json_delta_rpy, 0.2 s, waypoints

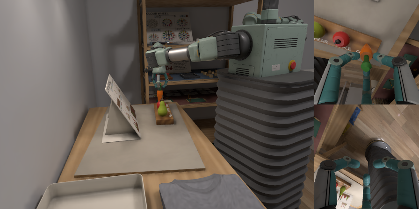R 349 -261 1139, 0 0 -100, -98 17 0, 35, tips 0 -26 132, 22 13 132, -22 13 133. L 609 229 978, 0 -1 -100, 91 42 -1, 38, tips 0 27 146, 23 -13 147, -23 -14 147. Base. Camera -647 893 1306, 85 -43 -30, -46 -89 -3

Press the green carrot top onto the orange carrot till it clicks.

{"right": {"position": {"x": -0.2, "y": 0.1, "z": 0.1}, "grip": 0.24, "thumb": {"thumb_x": 0.0, "thumb_y": 0.5, "thumb_z": -0.1}, "index": {"index_x": 0.8, "index_y": -0.5, "index_z": 0.0}, "middle": {"middle_x": 0.0, "middle_y": -0.1, "middle_z": 0.1}}, "left": {"position": {"x": -2.5, "y": -1.6, "z": 27.7}, "rotation": {"roll": 0.2, "pitch": -0.1, "yaw": 0.0}, "thumb": {"thumb_x": 0.0, "thumb_y": 0.1, "thumb_z": 0.0}, "index": {"index_x": 0.4, "index_y": -0.5, "index_z": -0.1}, "middle": {"middle_x": -0.5, "middle_y": 0.0, "middle_z": 0.3}}}
